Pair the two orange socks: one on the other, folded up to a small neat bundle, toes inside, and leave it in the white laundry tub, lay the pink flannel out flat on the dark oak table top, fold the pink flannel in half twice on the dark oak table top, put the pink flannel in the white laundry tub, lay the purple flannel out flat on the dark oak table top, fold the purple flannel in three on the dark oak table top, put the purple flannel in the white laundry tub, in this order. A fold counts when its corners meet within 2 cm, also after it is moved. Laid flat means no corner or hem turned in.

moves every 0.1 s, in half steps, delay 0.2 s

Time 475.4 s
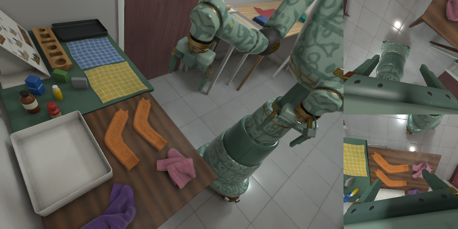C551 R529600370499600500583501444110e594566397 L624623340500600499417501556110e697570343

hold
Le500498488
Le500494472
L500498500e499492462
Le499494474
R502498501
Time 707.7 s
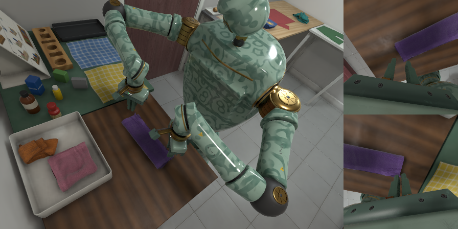C551 R485657372493600494412497548007e459593441 L527652327496600497492502600026e584608281

R510550506490532508500 L501510503497478510500
R514542508492516505500 L500508500497478510500
R518534513 L502508501497478510500
R520522517 L501508503497478510500e503510499
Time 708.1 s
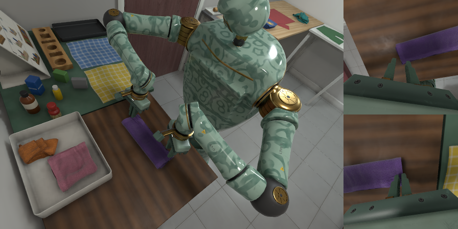C551 R487668373485598488430498572007e459601441 L527654327490599493475504597026e584608281

R522510518500500500497 L501510503497480510500
R524502519 L501508503497480510500
R521494519502500501508 L501508503498478511500
R513480513 L499508502498478511500
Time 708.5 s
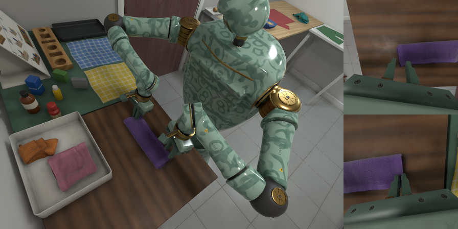C551 R491673376484598487431499572000e459604441 L527656328484598488460505591026e585610281

R503466502 L499508502498480511500
R485454486499500502500 L501508503498480511500
R467446473496500502500 L501508503499482509500
R467454473496500502500 L502506501500486507500
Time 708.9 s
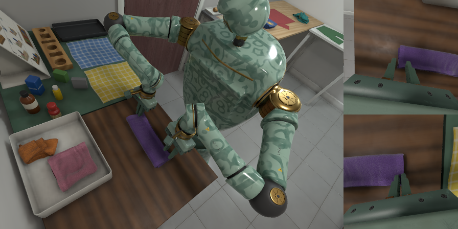C551 R493668378484598487431498572006e458600441 L527658328478596484445502584026e585610281

R476468478 L502502501500490504500
R487484487499500502500
L500500500
hold
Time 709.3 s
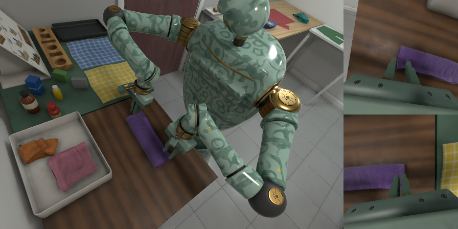C551 R487659373482597485431498572006e458595442 L527659328476595481437500578026e585611281

hold
R505504503497504498534 L499506502502504504514
R509512508493510496500 L497516501506506506500
R514522511489516491500 L495528501509510508500
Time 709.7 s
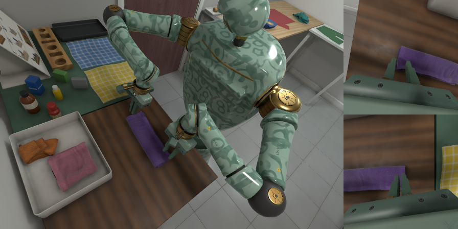C551 R487659372482597485431499573006e458595441 L527660328475595481438499578026e585611281

R518532513486520489500 L493536500513512510500
R514538511489516491500 L495542501509510508500
R510540506493508496500 L497544501506506506500e530546508
R505542503 L499544502503502502500e520540510
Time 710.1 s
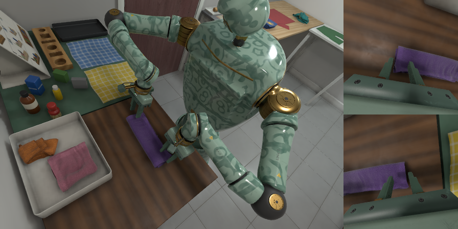C551 R490666375487597478442510580040e459603448 L525668328469595491445489583040e593621281

R502540504 L502540501
R502530501 L502530501
R500518500 L502518501
L500508500
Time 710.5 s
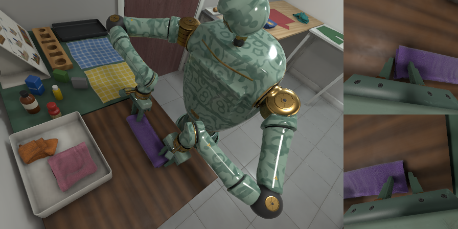C551 R490674375487596477442512581040e459608448 L525676328468594493445488583040e596628283

hold
hold
R502508501502500501460 L500504500500500500460
hold
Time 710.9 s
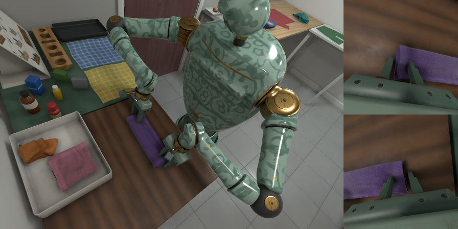C551 R490674375487596476442512581040e459609449 L525677328467594493445487583040e597628283

R498508503503502499500
hold
hold
hold
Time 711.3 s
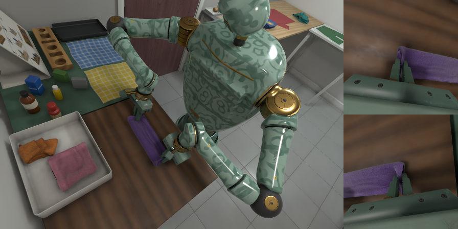C551 R491674374488596475443514581011e459609449 L525676329466594494446486583008e597629283

R493498503505500503500 L501496494494498494500
R492482502509500505500 L499480495491498492500
R490458497510502506500 L493456496487498490500
R489434491512502507500e494444466 L487434499486498489500
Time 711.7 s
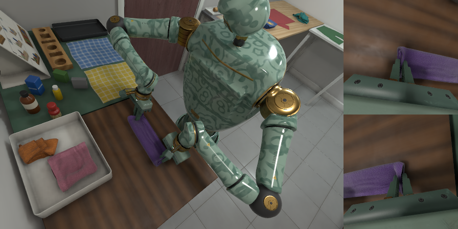C551 R490672374487596477442512581011e459608447 L524674329468594492445489583007e594627283

R479424488512502507500 L474422496485498491500
R465424481509500505500 L461420491488496493500
R444428476505498503500 L444424485494496494500
R426434472 L426432479
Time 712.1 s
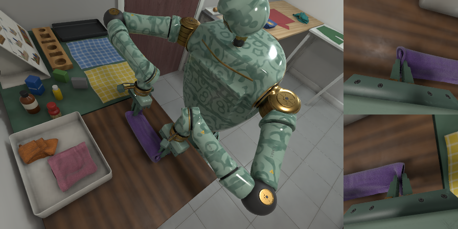C551 R486657371483597484443503582010e458596442 L519659328474595482443500582007e580613283

R414448468502498501500 L414444472500498500500e454474522
R407462465 L408458471499498502500e456490527
R399480463500498500500 L403478468499498502500
R394492463 L398490467498498503500
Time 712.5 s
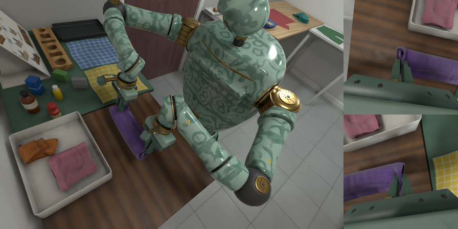C551 R468646364482597486442501581010e459589442 L501647323476595482441501581007e570606288

R394500463499498502500 L395498465500498504500
R394504463 L395500465501498503500
R397506462499498502500 L399504466501498503500
R402512465499496502500 L405508469498498503500
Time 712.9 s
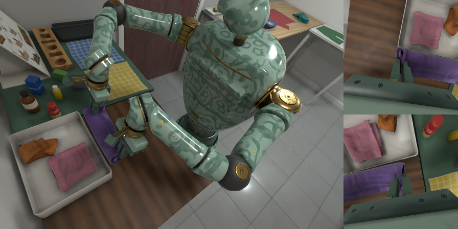C551 R446645356482597486441501580010e459589437 L479646315477596482440500580007e558607298

R421526472 L420524473498498503500
R441542479498500503500 L439540482
R463552485498500503500 L461550488
R482558491 L478552494
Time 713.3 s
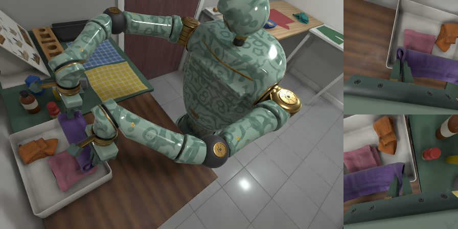C551 R428650350482597486439501580010e461593426 L462651310476596482439500579007e547607312

R495558497 L490548497498500503500
R500554500 L498542499
R502550501 L500536500
R502546501 L502534501
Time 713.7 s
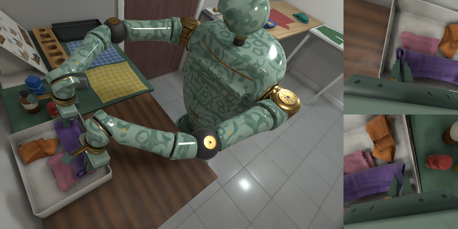C551 R425662348482597485439501580010e462601424 L459661309475595481439500580007e545611316

R502534501 L502526501499500502500
R502520501 L502516501
R502510501 L502506501
hold
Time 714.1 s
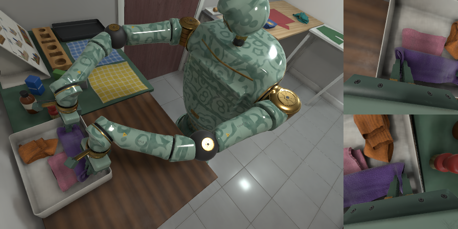C551 R425670348482597485439501580010e462605423 L459667309474595481440500580007e546614316

hold
hold
R502500501500500500512 L500500500500500500516
hold
hold
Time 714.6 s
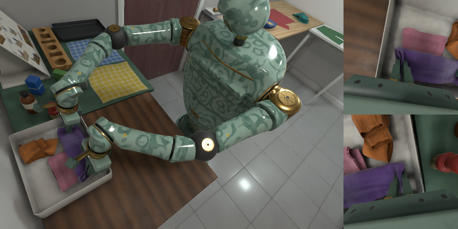C551 R425670348481597485439501580010e462605423 L459667309474595481440500580007e546614316

L502498501
hold
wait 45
R502494501 L502496501
R502488501 L503490502
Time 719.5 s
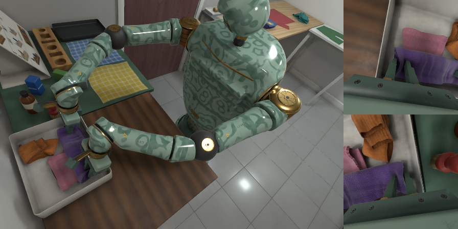C551 R425670348482597485439501580022e462605423 L459667309474595481440500580023e546614316

R503472502 L505476503
R507450504 L509460505
R508430510 L516444507
R512418519 L526436511
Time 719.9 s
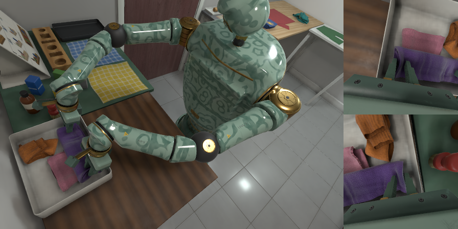C551 R426664349481597485439501579022e462602425 L460663309474595481440500580023e546613314

R520416533 L541430510
R527420553 L560428513
R529426569501500498500 L574430512e542472437
R531430577 L582432511
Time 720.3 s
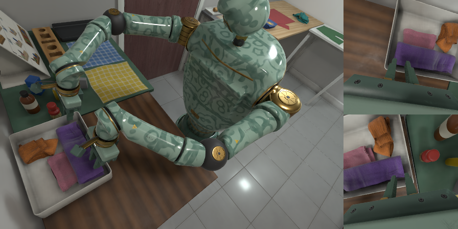C551 R430647356481597485439500579022e459592435 L468648312474595481440499580023e552609305

R528442566 L571444510
R522460548 L551460507
R511478528 L530480504
R504490512 L513492501
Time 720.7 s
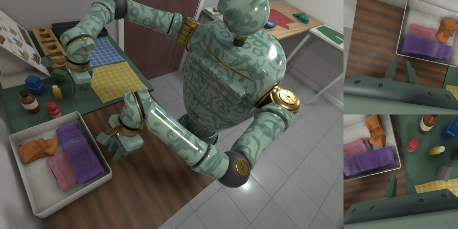C551 R435635370481597485439500579022e459585449 L482636314473594481439499580023e561603294

hold
hold
hold
hold
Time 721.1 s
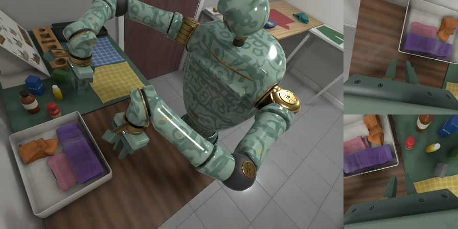C551 R436634371481597485439500579022e459585451 L484635314474595481439499580023e562602293

hold
hold
hold
hold
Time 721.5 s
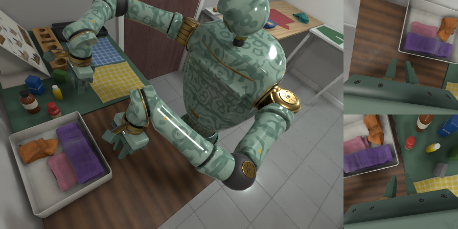C551 R436634371481597485439500579022e459585451 L484636314474595481439499580023e561602293

hold
hold
hold
hold
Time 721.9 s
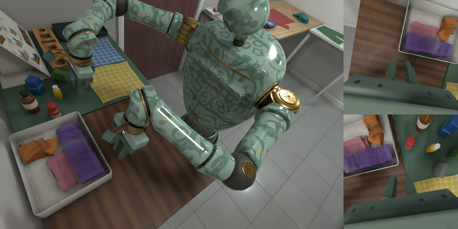C551 R436634371481597485439500579022e459585451 L484636314474595481439499580023e561602293

done
